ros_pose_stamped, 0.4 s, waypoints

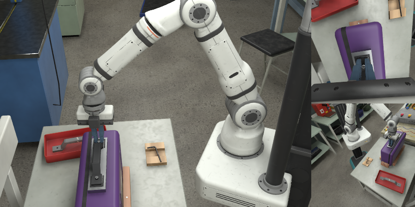R 485 243 971, 0 0 -100, -92 -39 0, 8. Base. Camera -68 1035 1793, 32 -74 -59, -92 -39 -2
pose: {position: {x: 0.4849, y: 0.2431, z: 0.9714}, orientation: {x: 0.833, y: -0.553, z: -0.002, w: 0.001}}
gripper: {position: 0.0083}
base: {forward: 0.0000, left: 0.0000, turn_left: 0.000}

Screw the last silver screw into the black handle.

pose: {position: {x: 0.4795, y: 0.2442, z: 0.9715}, orientation: {x: 0.530, y: -0.848, z: -0.002, w: 0.001}}
gripper: {position: 0.0000}
base: {forward: 0.0000, left: 0.0000, turn_left: -0.001}
